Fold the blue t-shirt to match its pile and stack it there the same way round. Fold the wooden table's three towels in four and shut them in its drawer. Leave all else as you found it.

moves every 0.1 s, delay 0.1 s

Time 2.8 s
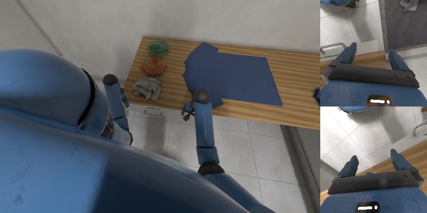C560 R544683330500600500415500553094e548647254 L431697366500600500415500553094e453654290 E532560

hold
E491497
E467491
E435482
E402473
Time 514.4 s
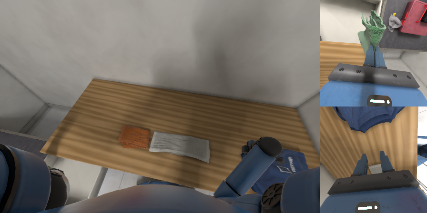C554 R613687298516598512466517407038e550658239 L310677287480598504404480520006e395642262 E503554

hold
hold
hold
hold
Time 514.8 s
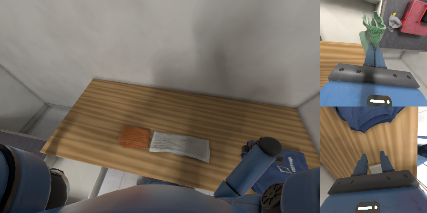C554 R613687298516598512466517407038e550658239 L310677287480598504404480520006e395642262 E503554

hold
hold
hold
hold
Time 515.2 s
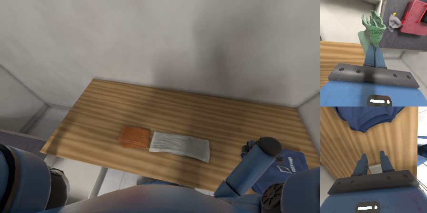C554 R613687298516598512466517407038e550658239 L310677287480598504404480520006e395642262 E503554

L500504500
L499511500
L497518500
L496523500
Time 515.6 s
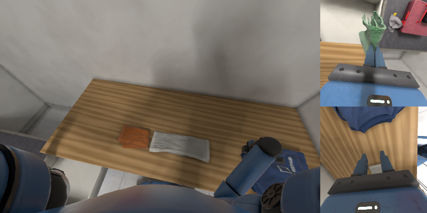C554 R613687298516598512466517407038e550658239 L310680287480598504404480520006e395642262 E503554

L496526500
L497526499
L497525499
L497525500
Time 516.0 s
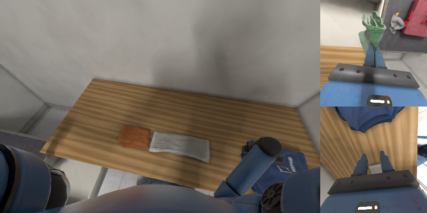C554 R613687298516598512466517407038e550658239 L308692287481598504404480520006e396643262 E503554

L496525500
L496524500
L497519500
L499513500
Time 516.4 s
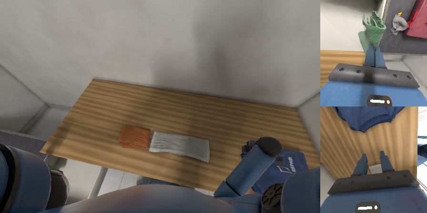C554 R613687298516598512466517407038e550658239 L306703287481598504404480520006e395642262 E503554

L500506499
hold
L500499500
hold
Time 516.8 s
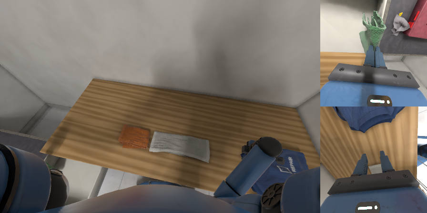C554 R613687298516598512466517407038e550658239 L306705287480598504404480520006e394642262 E503554

hold
hold
hold
hold
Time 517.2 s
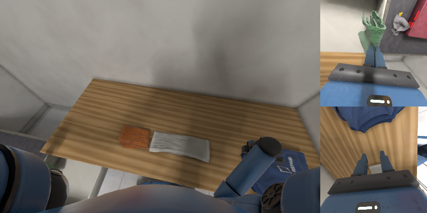C554 R613687298516598512466517407038e550658239 L306705287480598504404480520006e394642262 E503554

L499505500
L499512500
L499517500
L499519500
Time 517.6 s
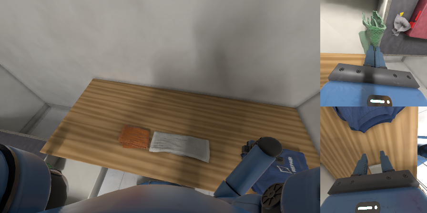C554 R613687298516598512466517407038e550658239 L306709287480598504404480520006e393641262 E503554

L502519499
L507516498
L516514497
L523511496
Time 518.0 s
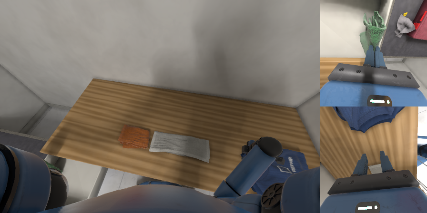C554 R613687298516598512466517407038e550658239 L308717287480598504404480520006e394641262 E503554

L526511495
L525511495
L523513495500500501500
L521514495500500502500
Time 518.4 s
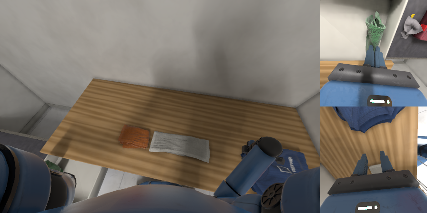C554 R613687298516598512466517407038e550658239 L318722285480598504404479520006e404648260 E503554

L520514496501499502500
L519514496501499503500
L519515496501500503500
L518516497501500503500
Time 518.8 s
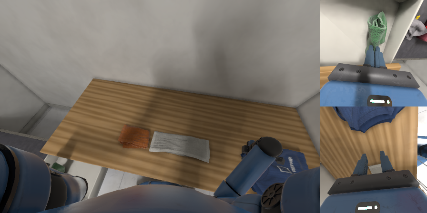C554 R613687298516598512466517407038e550658239 L327729283476597505405476520006e414653257 E503554

L517516497501500503500
L515515497500500503500
L511512497500500503500
L508509498
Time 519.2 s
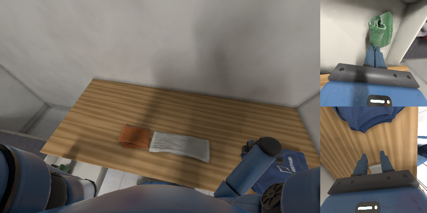C554 R613687298516598512466517407038e550658239 L334736281472596506406472520006e422655254 E503554

L504504499
hold
hold
hold
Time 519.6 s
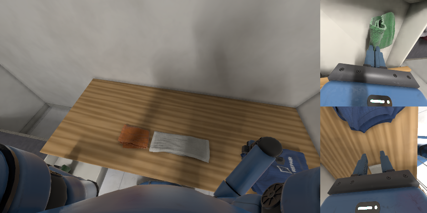C554 R613687298516598512466517407038e550658239 L336737281471596506406471520006e425656254 E503554

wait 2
L503503499501500501500
L506506498501500502500
L509510498500500503500
L510511498500500503500
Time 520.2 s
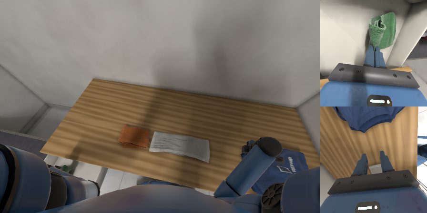C554 R613687298516598512466517407038e550658239 L337739281470595506407470520006e426656253 E503554

L512514497501500503500
L512515498501500504500
L513516498501500505500
L513516497501500505500
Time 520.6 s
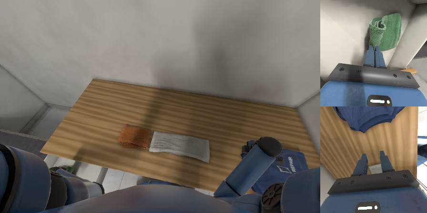C554 R613687298516598512466517407038e550658239 L342745280466594507408465520006e431657252 E503554

L513516497501500505500
L512515498501500505500
L512515498501500506500
L511516497502500506500
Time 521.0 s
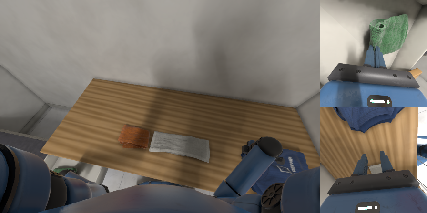C554 R613687298516598512466517407038e550658239 L347752279459591508411458519006e436658250 E503554

L511515497502500506500
L510514498501499505500
L508511499501500504500
L505507499501500504500
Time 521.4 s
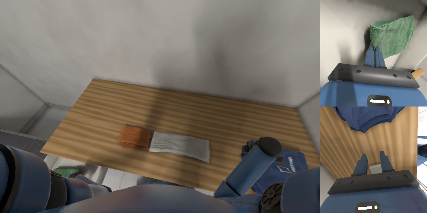C554 R613687298516598512466517407038e550658239 L352759278451587510415450518006e439658249 E503554

L502504499
hold
hold
hold
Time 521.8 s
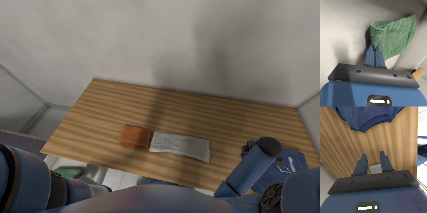C554 R613687298516598512466517407038e550658239 L354761277448585511417447517006e439658249 E503554

L502496500500499499500
L504492499501498498500
L506490499501497497500
L509490498502496495500
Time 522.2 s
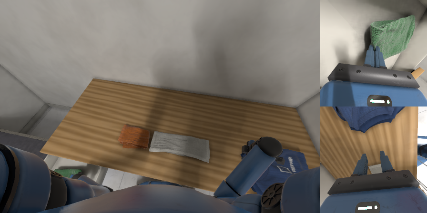C554 R613687298516598512466517407038e550658239 L355759277450586511415449515006e441658248 E503554

L511494498502494493500
L513500498502493492500
L512505499501494492500
L511508498500496493500
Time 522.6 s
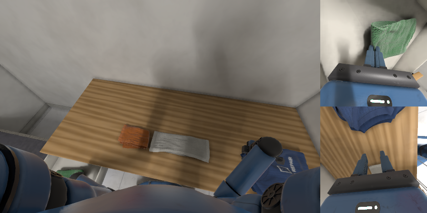C554 R613687298516598512466517407038e550658239 L360757276459591509410458507006e445658247 E503554

L508508499500498495500
L504507499500499497500
hold
hold
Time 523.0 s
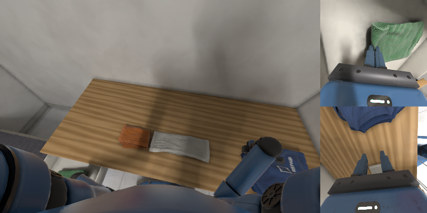C554 R613687298516598512466517407038e550658239 L362761276464593507407464504006e443658248 E503554

hold
L500500500500500500517
hold
hold
hold
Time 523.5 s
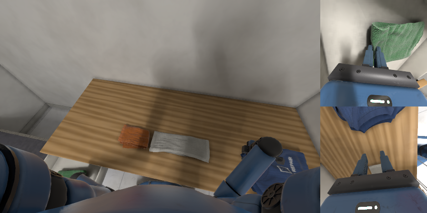C554 R613687298516598512466517407038e550658239 L362761276464593508407464504018e443658248 E503554

hold
hold
L502498500
L506494499
L509488498499501499506
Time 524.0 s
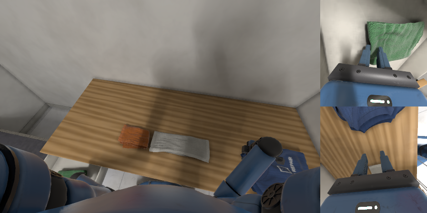C554 R613687298516598512466517407038e550658239 L363760276464593507407464504023e444658248 E503554

L508481498499502498500
L504476499498503496510
L499474500498503494500
L496473501498503493507
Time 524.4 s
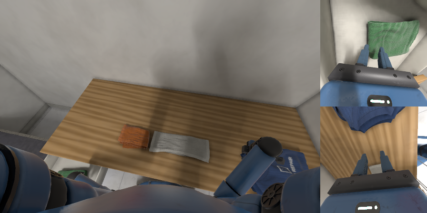C554 R613687298516598512466517407038e550658239 L366751275469595506406468508033e449658245 E503554

L494472502498504493500
L492472503497504493503
L492473502497503493500
L493473503498502494503
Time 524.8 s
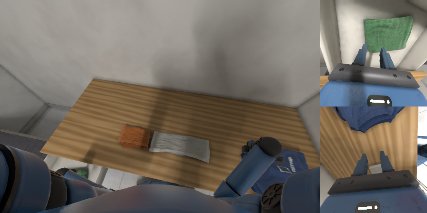C554 R613687298516598512466517407038e550658239 L363739276479598504403479514039e448658246 E503554

L493473504499502494500
L492474505499502494503
L490474507499502495500
L490475507499502495503
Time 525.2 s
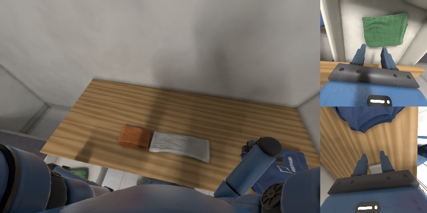C554 R613687298516598512466517407038e550658239 L360727278488599503402488518045e442658248 E503554

L491477507499502495500
L492480506499501496500
L493485505499501498500
L496491503499501499500
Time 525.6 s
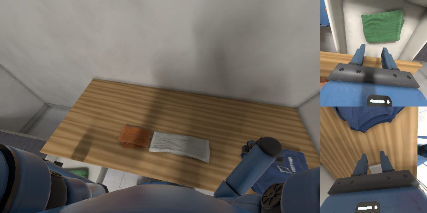C554 R613687298516598512466517407038e550658239 L356718281494600501402494520048e435658251 E503554

L498496502
hold
hold
hold
L506499508500500499500
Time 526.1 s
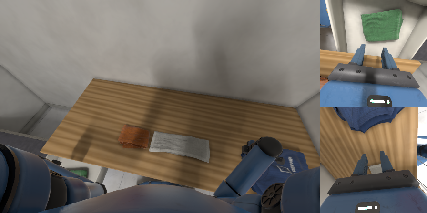C554 R613687298516598512466517407038e550658239 L355716282495600501402495521048e433657252 E503554

L512497518
L518495528500500499500
L524494535500500498500
L528494539500500498500
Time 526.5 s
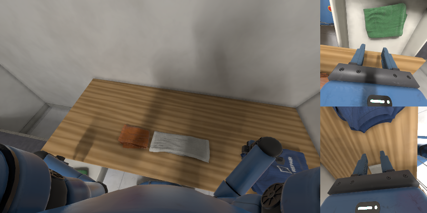C554 R613687298516598512466517407038e550658240 L360715289496600501402496521048e434657253 E503554

L532494540500500498500
L534495538500500498500
L534495535500500498500
L535496531
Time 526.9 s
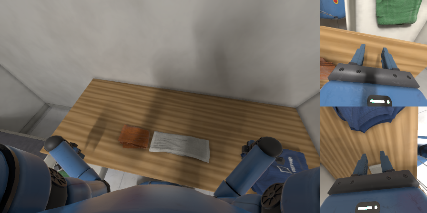C554 R613687298516598512466517407038e550658239 L374712306498600500402498521048e436657254 E503554

L536496528
L538497525
L539498523
L542499521
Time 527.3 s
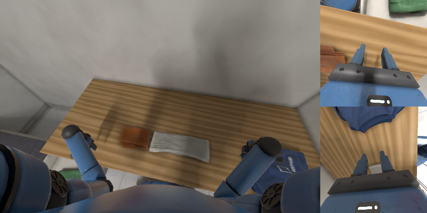C554 R613687298516598512466517407038e550658239 L390711319499600500402499521048e438658255 E503554

L545499519
L547499518
L549499517
L550499515
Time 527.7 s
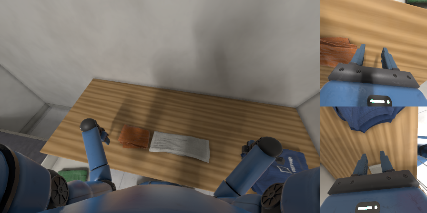C554 R613687298516598512466517407038e550658239 L409710327499600500402499521048e441658254 E503554

L551499513
L552499511
L552499508
L551499506
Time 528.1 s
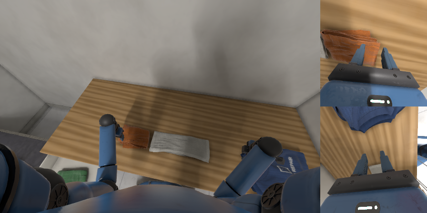C554 R613687298516598512466517407038e550658239 L432710333499600500402499521048e443658254 E503554

L550500504
L549500502
L549500500
L549500499
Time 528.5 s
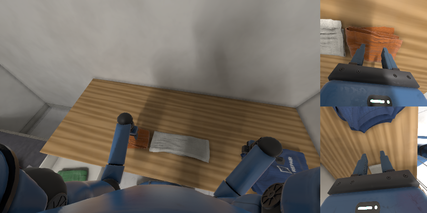C554 R613687298516598512466517407038e550658239 L454710335499600500402499521048e445658255 E503554

L548500498
L548500497
L549500497
L549500497
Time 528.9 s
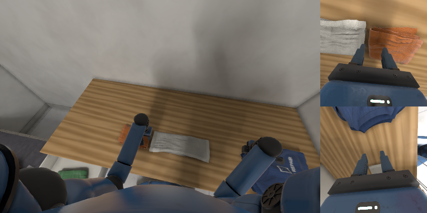C554 R613687298516598512466517407038e550658239 L476710333499600500402499521048e448657259 E503554

L550500496
L550501496
L550501495
L550500494
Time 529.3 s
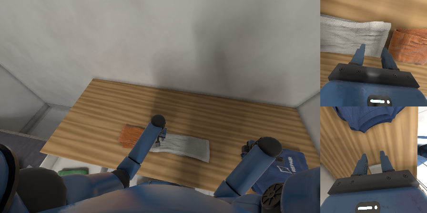C554 R613687298516598512466517407038e550658239 L498710332499600500402499521048e455656264 E503554

L549500493
L547501493
L543501493
L535500494
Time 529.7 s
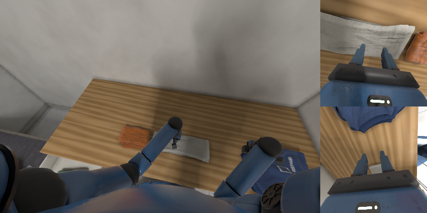C554 R613687298516598512466517407038e550658239 L519711328499600500402499521048e465653270 E503554

L525500495
L513500497
hold
hold
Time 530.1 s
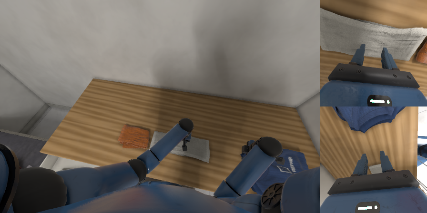C554 R613687298516598512466517407038e550658239 L531711326499600500402499521048e472650272 E503554

L499500500
hold
L500504500
L501510501
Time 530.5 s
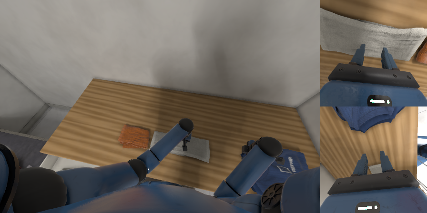C554 R613687298516598512466517407038e550658239 L531711326500600500402500521048e472650272 E503554

L502516501
L502520501
L502522501
L502522501
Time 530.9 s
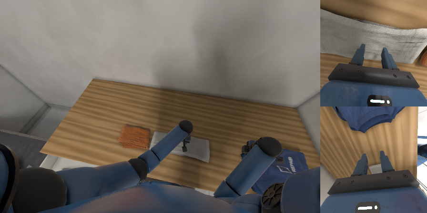C554 R613687298516598512466517407038e550658239 L531718327499600500402499521048e473649273 E503554

L501522500
L500521500
L500517500
L500512500500499500494
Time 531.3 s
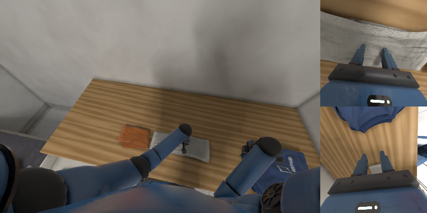C554 R613687298516598512466517407038e550658239 L532728327499600500402499521048e475648275 E503554

L500506501
L500503502500500499490
L500503503500500500490
L500503503500500500490
